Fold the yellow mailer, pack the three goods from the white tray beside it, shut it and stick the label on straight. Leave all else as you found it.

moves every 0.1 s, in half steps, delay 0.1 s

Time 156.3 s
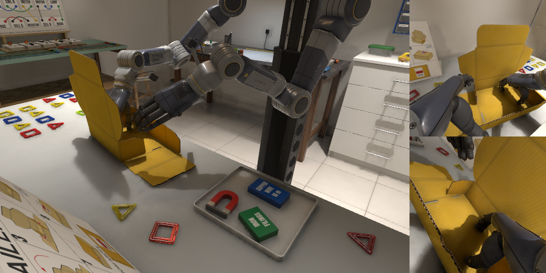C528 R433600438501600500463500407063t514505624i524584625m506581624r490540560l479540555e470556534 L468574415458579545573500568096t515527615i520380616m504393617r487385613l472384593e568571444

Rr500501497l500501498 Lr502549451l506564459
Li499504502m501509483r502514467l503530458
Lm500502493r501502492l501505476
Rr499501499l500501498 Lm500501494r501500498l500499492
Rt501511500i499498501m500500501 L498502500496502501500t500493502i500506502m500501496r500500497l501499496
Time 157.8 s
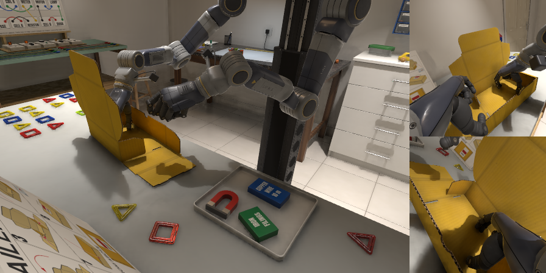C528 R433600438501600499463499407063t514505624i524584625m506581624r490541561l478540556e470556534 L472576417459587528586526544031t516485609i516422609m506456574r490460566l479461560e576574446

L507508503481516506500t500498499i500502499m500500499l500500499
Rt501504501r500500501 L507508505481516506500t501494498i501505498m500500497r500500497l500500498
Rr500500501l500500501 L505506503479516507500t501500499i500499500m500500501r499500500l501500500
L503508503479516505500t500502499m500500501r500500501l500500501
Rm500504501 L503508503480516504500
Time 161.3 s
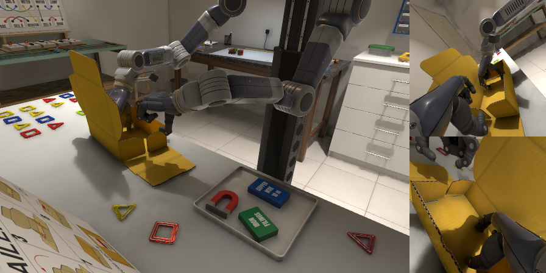C528 R433600438501600499463500407063t514505624i524584625m507582624r490541565l479539558e470556534 L465581409463592514584539462030t516484607i516422608m506456574r490460566l478461560e565565429

L564522436472494476500
L558526440472492476500
L548540450477492479500
L532566470487496487500
L513582487
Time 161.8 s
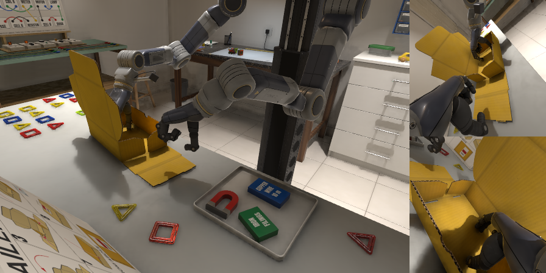C528 R433600438501600499463500407063t514505624i524584625m507582624r490541565l479539558e470556534 L483588392484598488592510462030t516484607i516422608m506456574r490460566l478461560e572567427

L502578498
L493558506
L485530516
L481502517499500496500
L485488514495500489500
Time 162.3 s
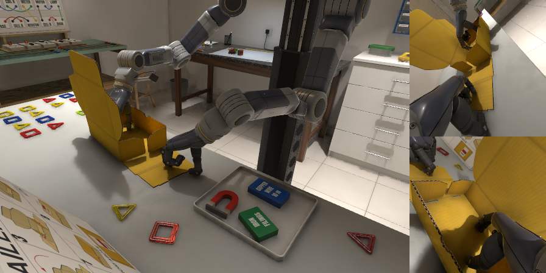C528 R433600438501600499463500407063t514505624i524584625m507582624r490541565l479539558e470556534 L484604392486598486592508462029t516484607i516422608m506456574r490460566l478461560e575569430

L486478511493500485500
L486474511492502483500t501497499
L485472514494502481500t502496498
L481474517493500479500
L480476519493500479500t502495497
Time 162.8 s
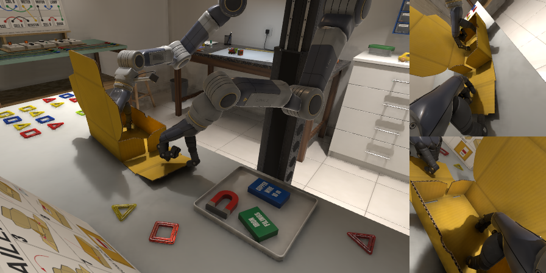C528 R433600438501600499463500407063t514505624i524584625m506581624r490541565l479539558e470556534 L483599393500598480592492461032t515487608i516422608m506456574r490460566l478461560e569565427

L478478521491500479500t502495497
L478484521492500483500t502495497
Lt502495497
Lt502495497
hold
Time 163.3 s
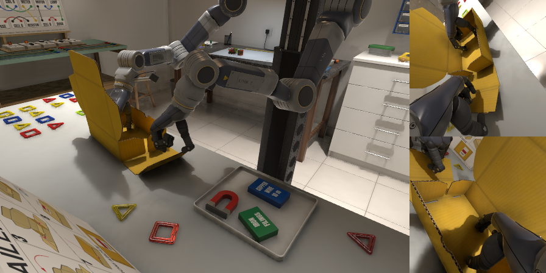C528 R433600438501600499463500407063t514505624i524584625m506582624r490541565l479539558e470556534 L481593396515595473589476463030t516485607i516422608m506456574r490460566l478461560e562560424

L492506508502500500500
hold
hold
Lt502497498
hold
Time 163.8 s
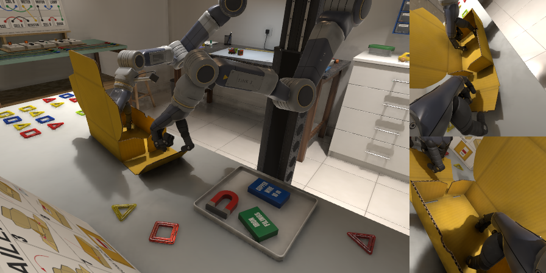C528 R433600438501600499463500407063t514505624i524584625m506582624r490541565l479539558e470556534 L481593396515595473589476462029t516483607i516422608m506456574r490460566l478461560e562560424

L495512503503500503500
L503516495507500515500
L511520487512498524500
L515522484512498528500
L513522485512498528500t501499499
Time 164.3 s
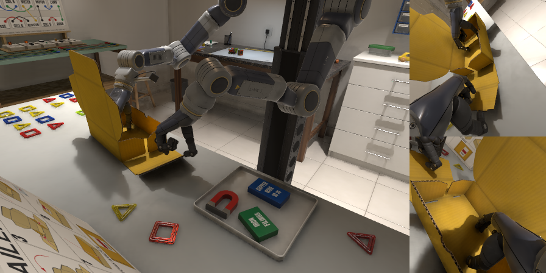C528 R433600438501600499463500407063t514505624i524584625m507582624r490541565l479539558e470556534 L483596394503598479592489462027t517481606i516422608m506456574r490460566l478461560e566563425

L510524488512498528500t501501499
L506526492510498528500t500502500
L505530495510498528500t500502500
L500528500509500523500t500503500
L493516506505500511500
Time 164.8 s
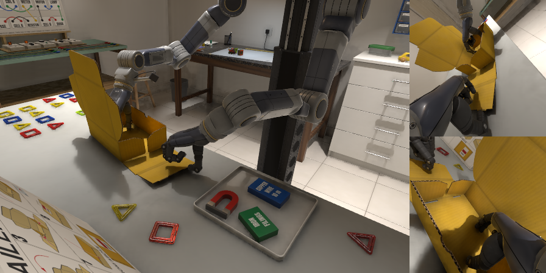C528 R433600438501600499463500407063t514505624i524584625m507582624r490541565l479539558e470556534 L485602392477597490591518463027t517482606i516422608m506456574r490460566l478461560e576570431

L485504514t499502501
L476496522
L473484525
L471462525
L473448525
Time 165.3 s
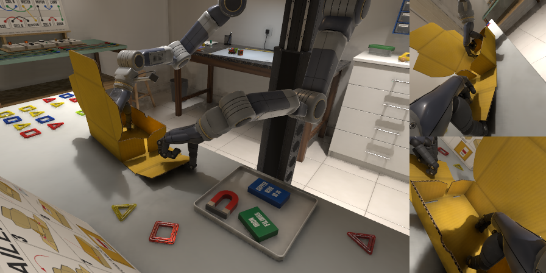C528 R433600438501600499463500407063t514505624i524584625m507582624r490541565l479539558e470556534 L480600397474596490591521463030t516484607i516422608m506456574r490460566l478461560e576571433

L473442527
L473442527t500499499
L470444529
L464450533502500502500
L463456535503500503500
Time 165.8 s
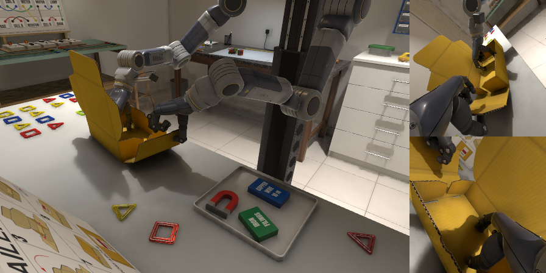C528 R433600438501600499463500407063t514505624i524584625m507582624r490541565l479539558e470556534 L472584404474596491591521463029t516484607i516422608m506456574r490460566l478461560e571568431

L459462538503500505500
L458468540504498509500
L457476545505498511500
L455484547505500511500t501500500
L455492545504500509500
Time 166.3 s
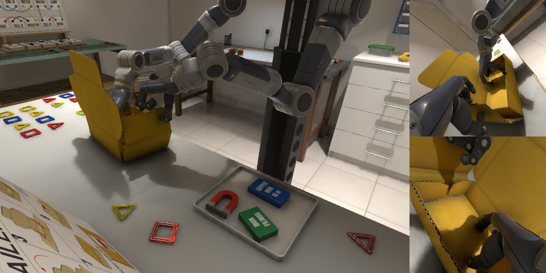C528 R433600438501600499463500407063t514505624i524584625m507582624r490541565l479539558e470556534 L461575416466594494589530465029t515484607i516422608m506456574r490460566l478461560e566566432

L457500545504500509500
L471502527
L509498486500500498500
L538492452496500493500
L550488442496500491500
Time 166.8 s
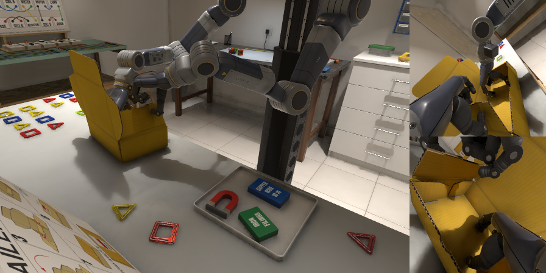C528 R433600438501600499463500407063t514505624i524584625m507582624r490541565l479539558e470556534 L457573420463593495588533465029t516484607i516422608m506456574r490460566l478461560e563565434

L550484442495500489500
L548480442495500489500
L538482450498500492500
L519492473
hold
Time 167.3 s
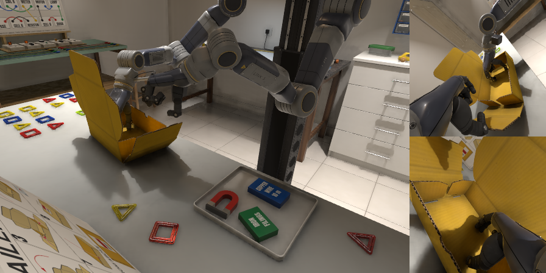C528 R433600438501600499463500407063t514505624i524584625m507582624r490541565l479539558e470556534 L470568406470595492590525464029t517484607i516422608m506456574r490460566l478461560e566564428

L498500498
hold
L498502498i500499501
Lt501503506i500495508m500500508
Lt501511514i502485515m499493528
Lt500521516i504477515m499466546
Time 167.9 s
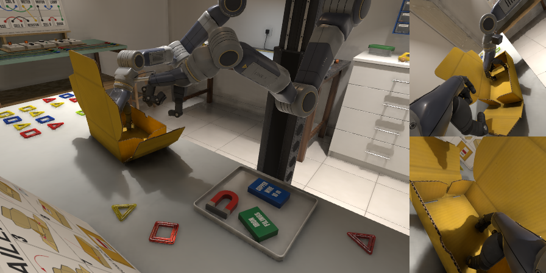C528 R433600438501600499463500407063t514505624i524584625m507582624r490541565l479539558e470556534 L470568406470595492590525464031t517484608i516421610m506457576r490460566l478461560e566564428

Lt496524510i504479507m500443541
Lt500517503i506489501m501452523
Lt499507499m501470504
Lt500503499m501486499
Li501497499
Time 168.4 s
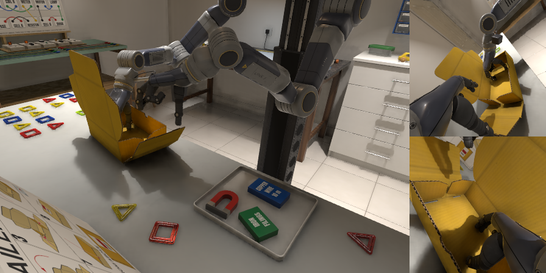C528 R433600438501600499463500407063t514505624i524584625m507582624r490541565l479539558e470556534 L470568406470595492590525464096t516511623i522397625m506402626r490460566l478461560e566564428

Lm500495500
hold
hold
hold
L511502485495496497500t500496501i500502500m500503500
L524504472491494496500t500484501i500510501m500511500
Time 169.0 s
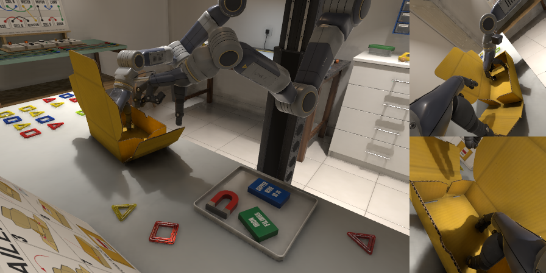C528 R433600438501600499463500407063t514505624i524584625m507582624r490541565l479539558e470556534 L470568406470595492590525464096t515512623i523394624m506393625r490460566l478461560e566564428

L529504467491492496500t500483502i500513501m500513501
L531504466491492496500t500486500m500513500
L529504467491492496500t500488500i501509499m500512500
L529504467491492496500t500488500i501510500m500512500
L527506467491492496500t500486500i500511500m500512500
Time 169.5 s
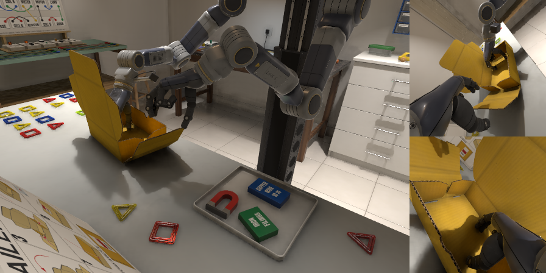C528 R433600438501600499463500407063t514505624i524584625m507582624r490541565l479539558e470556534 L479568397474595482593519469068t515493624i523409626m506410625r490460566l478461560e570566427

L526508468491492496500t500495500i500512500m500512500
L523518474493492497500t500498500i500510500m500505500
L518534482495494497500t500498500i500505500m500505500
L510554488i500503500m500503500
L501566496t500501500m500501500
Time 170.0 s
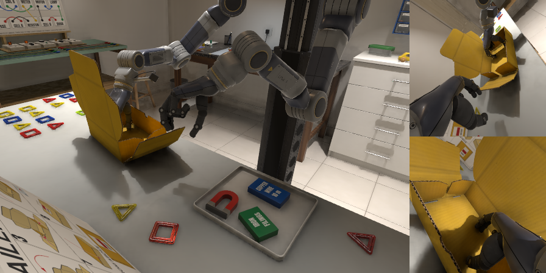C528 R433600438501600499463500407063t514505624i524584625m507582624r490541565l479539558e470556534 L487573389479594473596514474043t515483624i524426626m506424625r490460566l478461560e575569429

L496546501t500495499i500505499m500503499r500500499l500500499
L496516501t500498500i500501500m500501500r499500500l501500500
Lt500494499i500503499m500503499r500500499l501500499
Lt500501500i500498500m500500501r500500501l501500500
hold
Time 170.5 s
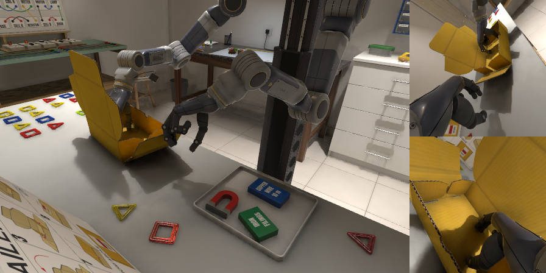C528 R433600438501600499463500407063t514505624i524584625m507582624r490541565l479539558e470556534 L487582389479594473596514474036t515479624i524428625m506427626r490460566l479461559e578571432

Ll500500501
L498500500
Lr500500499
L498502500
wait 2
L481488517500502502500
L464476533501504504500
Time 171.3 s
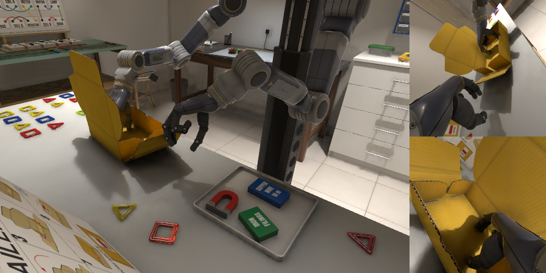C528 R433600438501600499463500407063t514505624i524584625m507582624r490541565l479539558e470556534 L487581389479594473596514474037t515480624i524427625m506427626r490460566l479461560e578571432

L457474538501504504500
L457476538501504504500
L458478540501506504500
L458482540501508506500
L456486541501510506500i500499501
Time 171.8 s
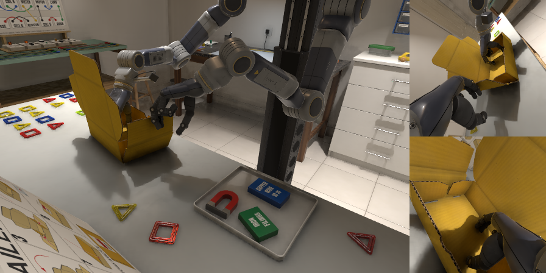C528 R433600438501600499463500407063t514505624i524584625m507582624r490541565l479539558e470556534 L477574400474593475594518470037t515480624i524427625m506427626r490460566l479461560e573569431

L456492541503510503500
L454500541502512502500
L454508541500514500500
L455518539500520500500
L460528532500526500500
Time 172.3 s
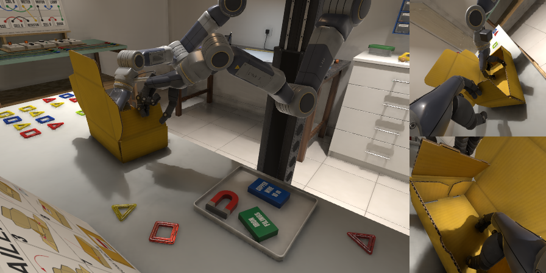C528 R433600438501600499463500407063t514505624i524584625m507582624r490541565l479539558e470556534 L465573412469593479590521461037t515480624i524427626m506427626r490460566l479461560e566566431

L471534517498530498500
L483540506497532495500i501496500
L491542498493532489500
L497540495491530486500i501497500
L498540498488522482500
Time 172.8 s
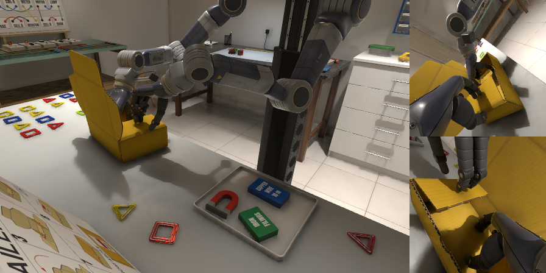C528 R433600438501600499463500407063t514505624i524584625m507582624r490541565l479539558e470556534 L458581416468594485576516436038t515480624i523426626m506427626r490460566l479461560e560561427

L497540503485514477500i501501500
L495536505480504476500
L495530503476492475500i500502500
L496528501474488475500i500502500
L496526501474490477500t500497501i500501500m500505500
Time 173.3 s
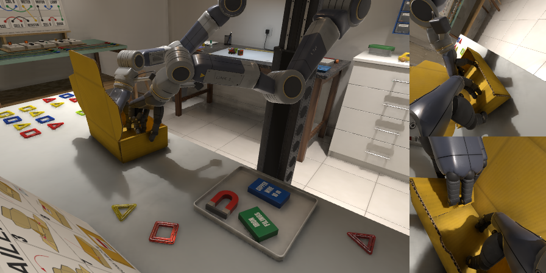C528 R433600438501600499463500407063t514505624i524584625m507582624r490541565l479539558e470556534 L458591417487595472570489429039t515480624i524425626m506427626r490460566l479461560e553554426

L498518498484494483500t500496501m500506500
L499508496492496492500t500496500m500501499
L501504494t500494498i499504499m500504498l500500499
L501504496498498498500t500494498r500500499l500500498
L501504496497498497500r500500498
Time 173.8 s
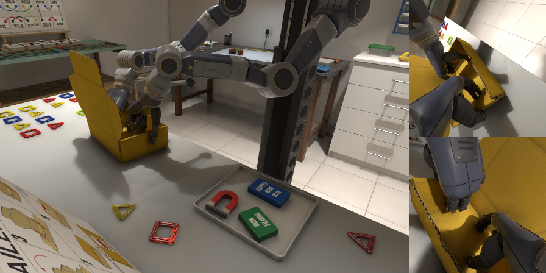C528 R433600438501600499463500407063t514505624i524584625m507582624r490541565l479539558e470556534 L459594416500591459571471436033t515476624i524426625m506428625r490460566l479461560e549551427

L501504496497500497500l500500498
L501504496i500502500m500504499r500499498
L501504496
L501506496
L501506496
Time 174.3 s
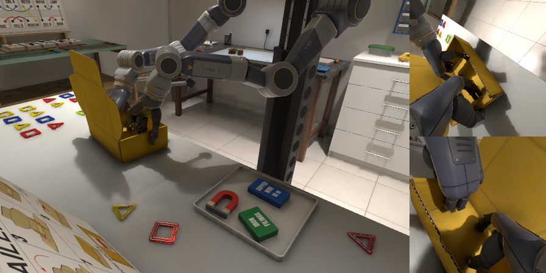C528 R433600438501600499463500407063t514505624i524584625m507582624r490541565l479539558e470556534 L460594415502591458571469437027t515472623i524429625m506430625r490459563l478461557e549551427

L503506495
L503506493
L505508493
hold
L505510493
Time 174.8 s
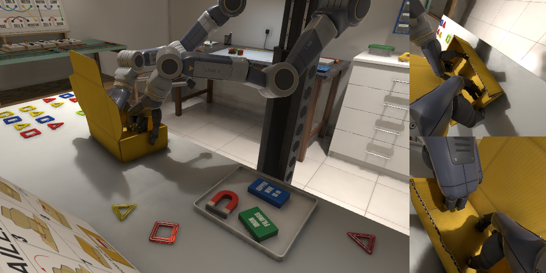C528 R433600438501600499463500407063t514505624i524584625m507582624r490541565l479539558e470556534 L460595415501591458571470437027t515472623i524429625m506430625r490459563l478461557e550551427

Lt500499500
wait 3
R500502498500500500500 L500502498500500500500
hold
Lt500498500i500503500m500504500
Lt500496500m500504500
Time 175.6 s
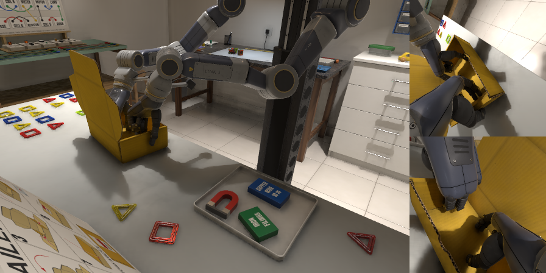C528 R432600437501600499463499407063t515506624i524585625m507584625r490541565l479539558e470556534 L459595415501591458571470437026t515472623i523430625m506432624r490459563l478461557e550552427

L504500499t501495499i500503499m500505499r500500499l501499499
Lt501493498i499505499m500507498
R505516503504500499500 L505504497498498498500t501492498i499506499m500508498
R506532507506500501500 L509506494493498497500t501491498r500500499l500500499
R506536509 L510506492t501490498m500509498
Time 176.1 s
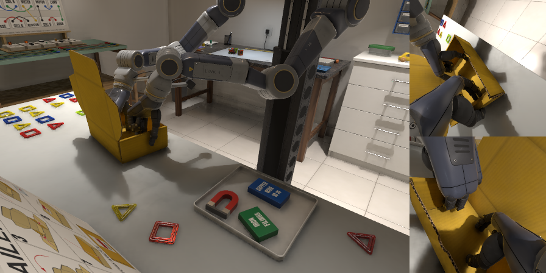C528 R432600438501600499463500407063t515507624i524585625m507585625r490541565l479539558e470556534 L459595415501591458572470437024t515471623i523432625m506432625r490459562l479460556e550552427

R506538509506500499500 Lt501490498i500507499m500511497r500500499
L506508492499498496500t501490497i499508498m500513496l500500499
Lt501489497i499509498r500499499
Lt501488496m499514495
Lt501487496i499510498r499499499
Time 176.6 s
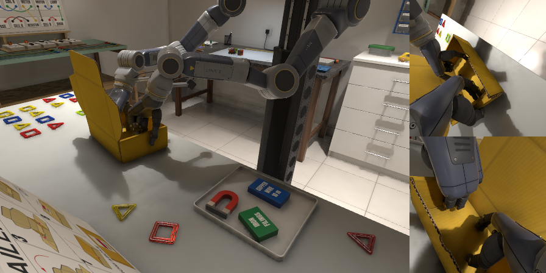C528 R432600438500600500463500407063t515508624i524586625m507586625r490541565l479539558e470556534 L460595415501590456572469438023t515469623i523431625m506430626r490459561l479460555e550552427

Lt502486495m500514495l500500499
Lt502485495i499510497m500515495r500500499
hold
Lt502485495i499510497m500514495r500500499l501499499
Lt502483494i499510497m500515494r500500499
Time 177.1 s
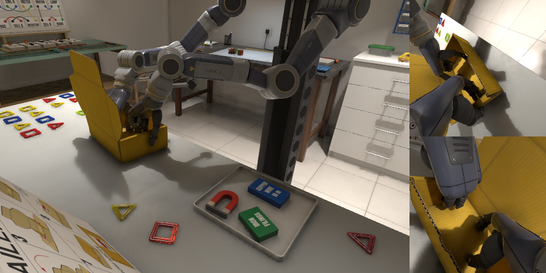C528 R432600438500600500463500407063t515508624i524586625m507585625r490541565l479539558e470556534 L460595414501590456572468438017t515466622i523434624m506434625r490458560l478460554e550552427

Lt503483494i499510497
Lt503482494i499510498m499515494r500500499
Lt503483494i500507499l500500499
Lt503481492i500507498m499512495r500499499
L498502500t504479491i499509497m500513494
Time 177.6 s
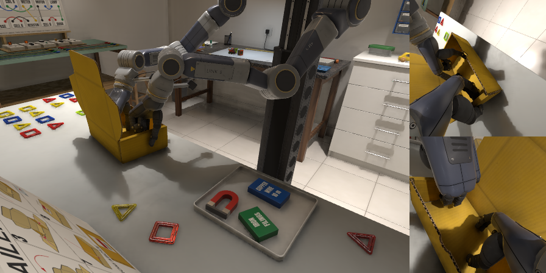C528 R432600438500600500463500407063t515508624i524586625m507585625r490541565l479539558e470556534 L461595414502589455572467438006t514462622i522441624m506440623r490458559l479459553e551552427

L498500498500500500500t504477490i499510497m500514494r500499499
L498498498502502502500t504476490m499515494
L500496498t504476489i499511496m498516493
L499494496503502503500t503481492i499509497m499514494r500500498l500499499
L497494497505502505500t503481492
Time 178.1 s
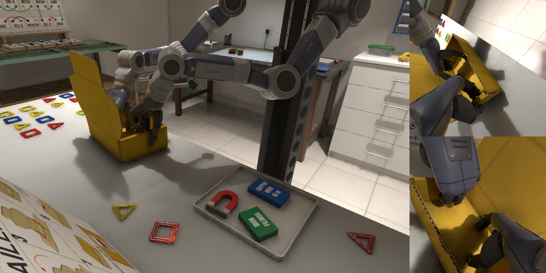C528 R432600438500600500463500407063t515508624i524586625m507585625r490541565l479539558e470556534 L461595414501590457571469437006t515461622i523441624m505440625r490457558l479459552e551552427

L497494497506502507500t503477490i498511496m500516492
L500494498506504509500t503474487i498513495m498517491
L500494498505502505500t503472486i497514494m498518490
L498494498502500502500
Lt504472486i497516494m500520490
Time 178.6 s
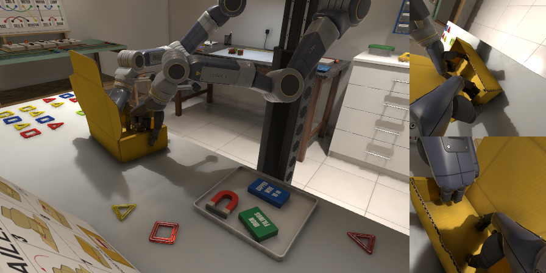C528 R432600438500600500463500407063t515508624i524586625m507585625r490541565l479539558e470556534 L461595413495592462571477434005t515461622i523441624m506441625r490457556l478458551e553554426

hold
hold
hold
L500498498508504508500
L501502496518508516500t502477489i499512495m499516491
L501504496518508518500t501481492i499509497m499514493
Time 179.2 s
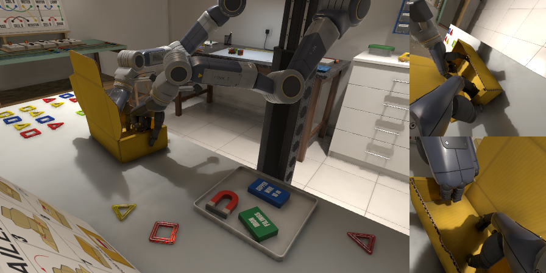C528 R432600438500600500463500407063t515508624i524586625m507585625r490541565l479539558e470556534 L461595413490594467570483431004t516461622i523442625m506442625r490457556l478458551e554555426

L501508496516506515500t501484494i499507497m500512494
L499512496510502508500t501487495i499506498m500511494
L500516498t500489496i499505498
L500520498t500490497m499510495
L500524498t500491497i499504498
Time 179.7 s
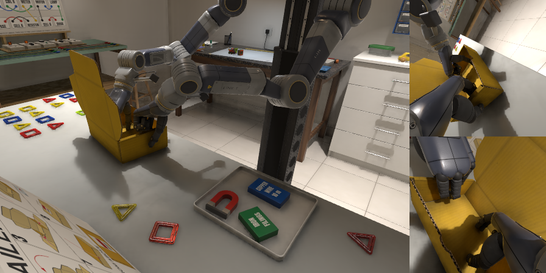C528 R432600438499600500463500407063t515508624i524586625m506586625r490541565l479539558e470556534 L461595413479595476569497427004t515461622i523442624m506442625r490457556l478458551e558558426

L502526498i500503499m500509496
L503528495t500492498i500502500m500506498
L503530495t500497499i500501500m500502499
Lt500501500i500499500m499499500
L503532497501500496500t500501500i500498500m499497501
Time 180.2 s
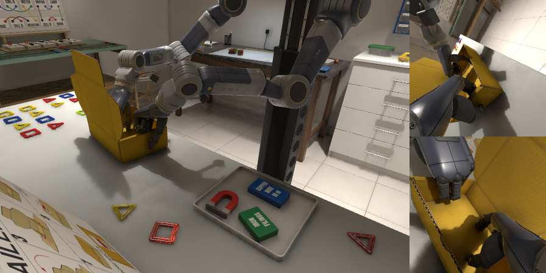C528 R432600438499600500463500407063t515509624i524587625m507586625r490541565l479539558e470556534 L460596413478595476569497427006t515463623i523442624m506443624r490457555l478458551e558558426

L503534497
L505534497m500499500
Li500501500
L507534496r500501503
hold
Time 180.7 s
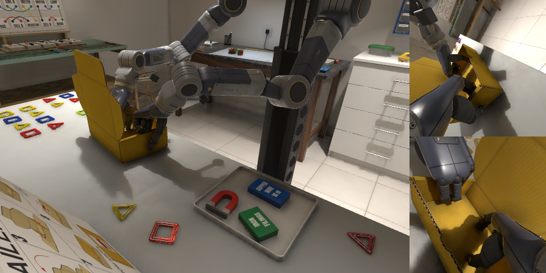C528 R432600438499600500463500407063t515509624i524587625m507586625r490541565l479539558e470556534 L460596413477594475569497427010t515465623i523441624m506440624r490457554l478458551e558558426

Lt501498499
Lr500501504
hold
hold
Lt500498499r500501504
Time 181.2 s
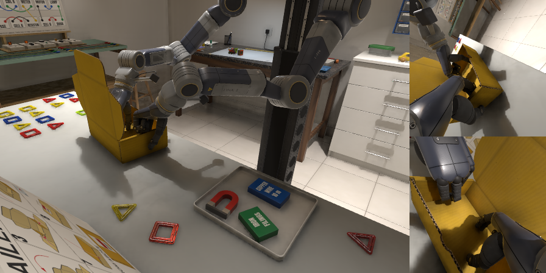C528 R432600438499600500463500407063t515509624i524587625m507586625r490541565l479539558e470556534 L460596413477594475569497427009t515465623i523441624m506441624r490457554l478458551e558559426

Lr500501505
R503526505 L505520497t500504500i500495501m500494501r500503507l500501502
R503508505t500498501i500500501m500501501l500500501 L502498500505500493500t501506501i500493501m500493501r500502511
R503484505t500495500i500502500m500502500r500500501 L500468500505502495500t501508501l501502505
R503454503t500495500m500503500e482478502 L500434502506502499500t500505501i500496500m501497500r499499511l500501504
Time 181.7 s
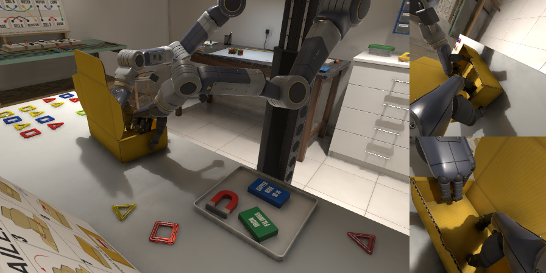C528 R432600438500600501463501407065t515508624i524588626m506587625r490541565l478539559e470556534 L460595413479595476568496427018t515469623i523436625m506435625r490460562l478459553e558558426

R505420503m500502500e473468500 L512418497505498503500t500509501i500492500m501493500r500500504l500500503
R507402503e470462494 L526430490505494503500t500516501i500484500m500485500r500501500l500500502
R507406511t500506500i500494500m500495500e473466500 L544454470506484501500t500517500i500483500m500484500r500500498
R506420525498502500500t500506500m500495500e483476514 L564480447508474498500t500512500r500500498
R505446550496504501500m500495500 L577498433510466498500m500495500l500500501
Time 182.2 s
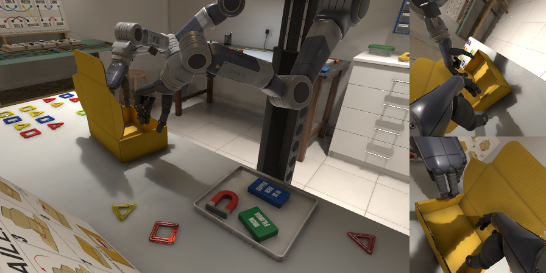C528 R433578440500600501463501407065t515507624i524586625m506587625r490541566l478539559e464549535 L466578408480596479574501433053t515487624i524419625m506419625r490460567l478460558e559557423

R507470578495504503500t500503500m500498500 L581500433510464498500
R512486598493504504500t501510500i499495500m500495500r500500498l501500499 L582498434510466498500
R513492604493506504500t500502500i500498500m500499500r500499500l501500500 L582498434508466498500l501500501
R511492604493506504500t500499500i500501500e565532569 L581498433508464498500
R511492602492506502500i500502500m500501500r500500501e570528564 L581500433510466498500l501501501
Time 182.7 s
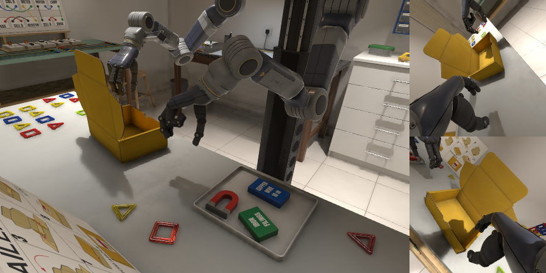C528 R435571464496600495458494409052t515515624i523581625m506582625r490540565l479539559e473555552 L489577389487598482592505462059t515490624i524416625m506416625r490460566l478460559e572565423

R511494602492506502500t500497500e576528555 L581498431510466498500
R511494602495504503500 L579498433510466498500
R511492604495504503500 L579498433508464498500
R511492604493506504500e584540500 L581502433508464498500
R510496580494504501500e564540475 L581506433508466498500
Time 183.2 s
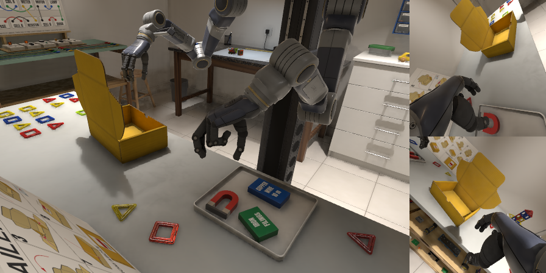C528 R437568492492599487454485413057t515511624i523582625m506583625r490540566l479539559e495563566 L511577370493599488600506496059t515490624i524416625m506416625r490460566l479461560e581567422

R506500536 L579512431510466498500
L579518431510466498500
L577520431508466498500
R502500502500500500500 L577520433508464498500
L580520435508464498500
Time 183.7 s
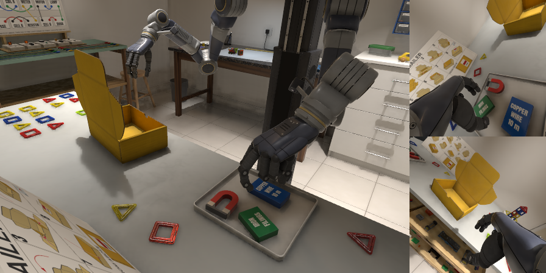C528 R438568500492599485453483413057t515511624i523582625m506583625r490540566l479539559e504568563 L533581351497600496596504529059t515490624i524416625m506416625r490460566l479461560e586568420

L563516451506474499500
L530508477502488500500
R500500500
hold
hold
